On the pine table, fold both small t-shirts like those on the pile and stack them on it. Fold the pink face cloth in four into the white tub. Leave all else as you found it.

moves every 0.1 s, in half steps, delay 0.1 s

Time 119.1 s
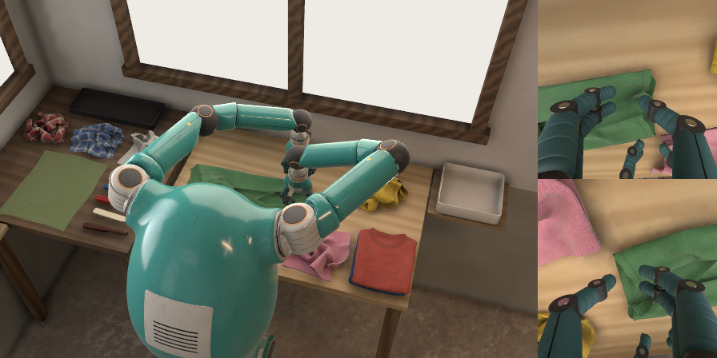C548 R519892579502600505410500543028t500477646i512522647m488522647e579802546 L521890608499600496590499457027t500523646i512478647m488478647e448815598

L530512494502476500500
L518506496502486500500
hold
L500498500500498500500
hold
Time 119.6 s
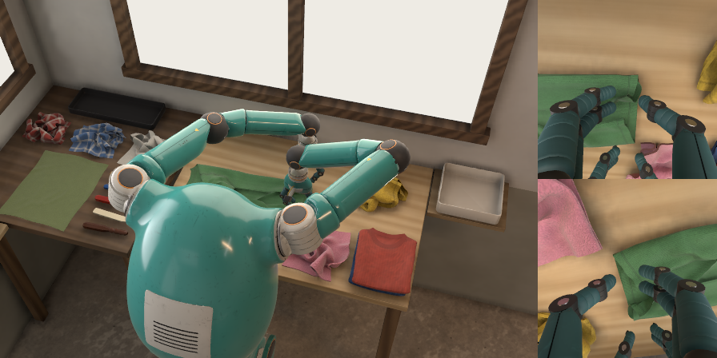C548 R519892579502600505410499543028t500477646i512522647m488522647e579802546 L526892607499600497596500470027t500523646i512478647m488478647e455818593

R500502500 L500502500
R498508500 L500510502
R496518500 L498518502
R494524502 L498524502
R492528502 L498528502
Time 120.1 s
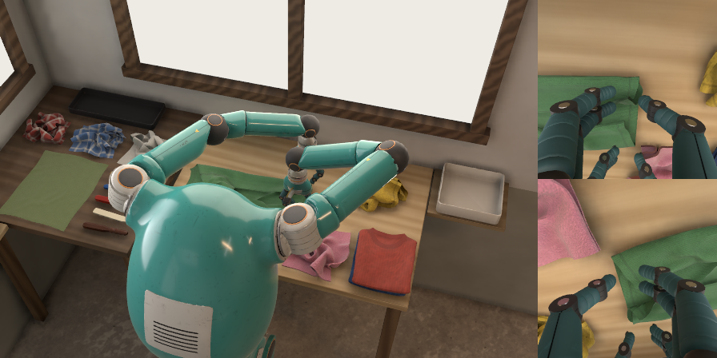C548 R518894579502600505410500543028t500477646i512522647m488522647e578803547 L526894607499600497596500471027t500523646i512478647m488478647e455819592

R492528502 L498528502
R492526502 L498526502
R496520502 L498522500
R498518500 L498518500
R500514500 L498514500
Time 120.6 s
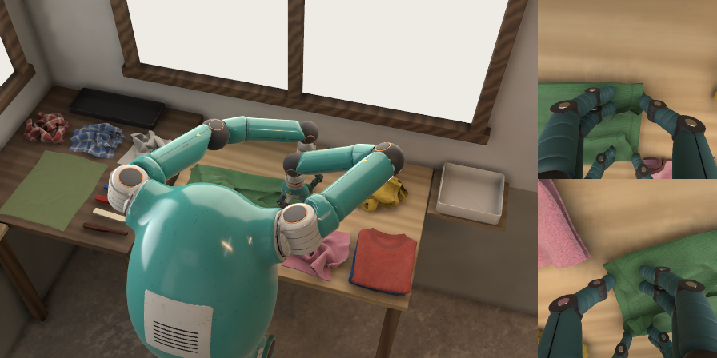C548 R517901579502600505410500543028t500477646i512522647m488522647e577808549 L526901607499600496596500471027t500523646i512478647m488478647e456824591

R500512500 L500512500
R500510500 L500512500
R500510500 L500510500
hold
Ri500502501
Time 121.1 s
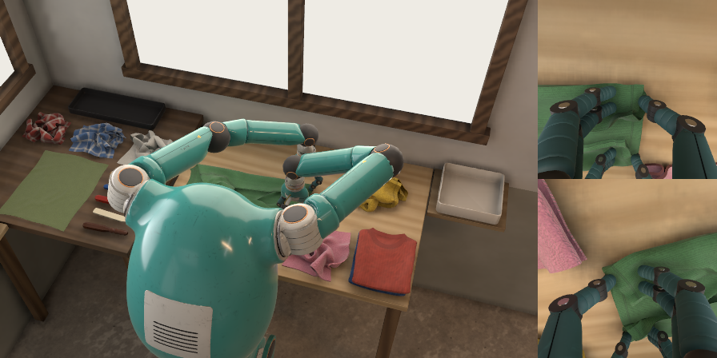C548 R516903579501600505409499543027t500477646i512521646m488521646e576810550 L525903607499600497596500471027t500523646i512478647m488479646e456825591

Rm500502501 Lt500501500m500499500
hold
Ri500503502
hold
Rt500502500i500500502m500499501 Lt500498500i500502500m500502501
R500508500t500505498i500499500m500497499 L498506500t500495499i500504499m500503500
R498510500t500510497i500494499m500493498 L496506502t500490497i500508498m500507498
R496510502t500517494i500489497m500488496e494500508 L494506502t500483494i500514496m500513496
Rt500519492i500486496m500485495e492498508 L494506502t500480492i500516495m500516495
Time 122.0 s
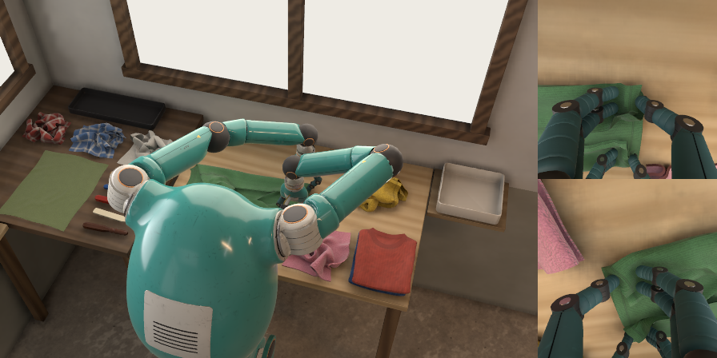C548 R516903580501600505409499543017t500483644i512517645m488517645e576810550 L525904608499600497596500471017t500517644i512483646m488482645e456825591

R498506500t500516493i500486496m500486495 L496504502t500483493i500514495m500514496
R498504500t500511495i500489496m500489496 L496502500t500488495i500512496m500512496
R496504500t500512495i500489497 L496502500t500489495i500512496
R496504500m500489497 L494502502t500488494m500511496
R496504502t500513494m500489496 L494502504t500487494i500512495
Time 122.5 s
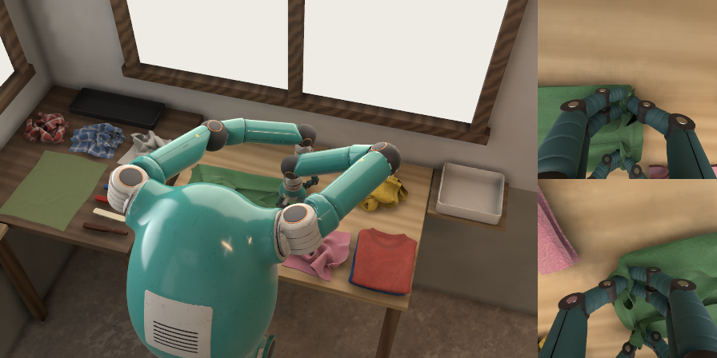C548 R515904580502600505410499543001t500492641i512509643m488510644e575810552 L524904608499600497596500471000t500507641i512491644m488491643e454825592

R496504502i500490497m500488496 L494502504i500512495m500511496
R496504502t500515493i500489496m500488495 L496502502e498492504
R496506500 Lt500486493i500513494
Rm500488495 Lm500512495
R498504500 L498502502
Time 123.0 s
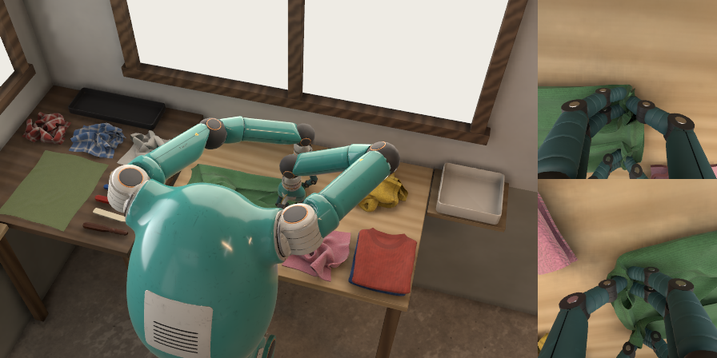C548 R514904580502600505410499543000t500492642i512508643m488509644e574810552 L523904608499600497596500471000t500507642i512491644m488492644e453824593

Ri500489496
Rt500516492m500488495
hold
Rm500487495
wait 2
R494492500 L494490502
R490478500500498500500m500487494 L490476502
R486464502t500517492i500488495 L486460504498500500500
R484454502502498500500 L484452504t500486493
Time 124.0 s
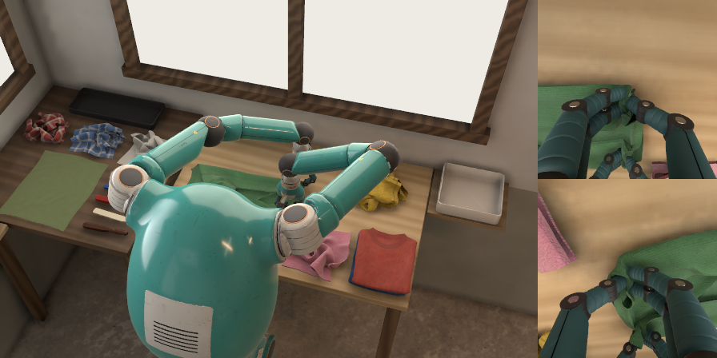C548 R513901581502600505409499542000t500492643i512509644m488508645e574809553 L522902608499600497596500471000t500507642i512491644m488492644e452822595

R482448502502498500500t500517491 L482448504
R482446502500498498500t500517491i500487494m500486494 L482448504i500513495
R480448504500496498500 L480448504498500502500i500514494
R478452504e486466508 L478452504t500485492
R472456506502498500500e478466512 L474456506496500500500m500513494
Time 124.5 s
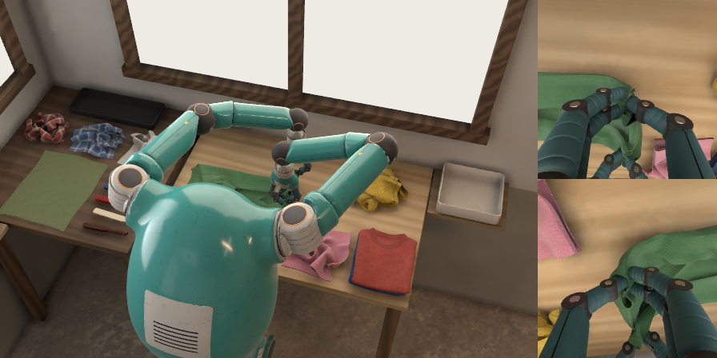C548 R508888581502600506408500540000t500492643i512509645m488508645e572802553 L517888610499600496596500471000t500506642i512492645m488492644e445814600

R464462508502496498500e470474520 L464462508496500498500
R458464510502496496500 L458462512496500496500
R456464512500496496500 L456464512494500496500e448474522
R454464512502498496500 L454464512494500498500
R452468510502498496500 L452468512494500498500
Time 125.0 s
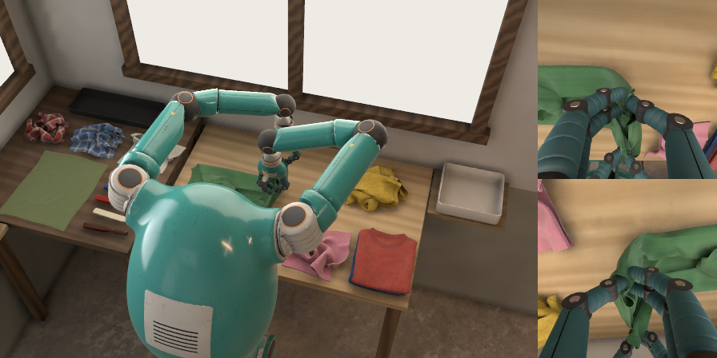C548 R499877584504600508407501537000t500492643i512509645m488508645e564794559 L507877612501600492596497471000t500506642i512492645m488492644e433807605

R450472512502496496500 L450472512494500498500
R450476512502496496500 L450478512494500498500
R448484512502498496500 L450484512494500496500
R448490512500498494500 L448490514494500496500
R446494514500498492500 L446496514494500496500
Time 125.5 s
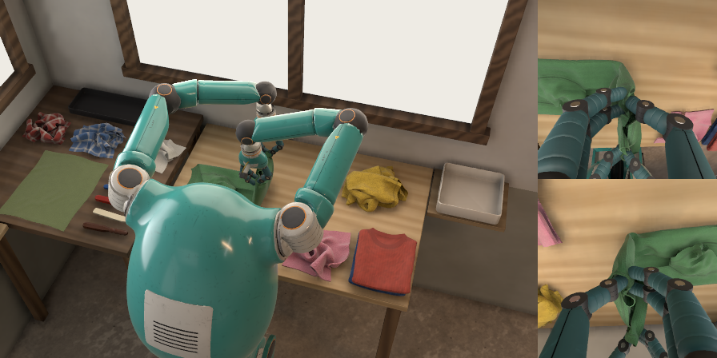C548 R485870587508599510406504535000t500492643i512508644m488508645e551791566 L494870615504599487595493471000t500506642i512492645m488492644e419804609

R446496514502498494500 L446496514494500496500
R446496514502498494500e434494518 L446496514494500494500e440496502
R444496514502498494500e432492516 L444496514494500494500
R444496512500498494500 L444498514494500496500
R448502512500498494500 L446502512494500496500
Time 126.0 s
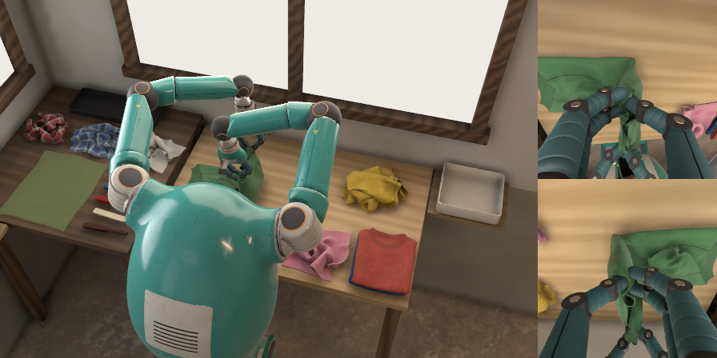C548 R469868591515598511406511533000t500492643i512508644m488508645e529790573 L478868619509598482595486472000t500506642i512493644m488492644e399804610

R448504514502498494500 L450504514496500494500
R448514512500498492500 L450514514496500494500
R448522512500498492500 L448522514494500494500
R450528514500498494500 L448528514494500492500
R452532514500500494500 L450532512494500492500
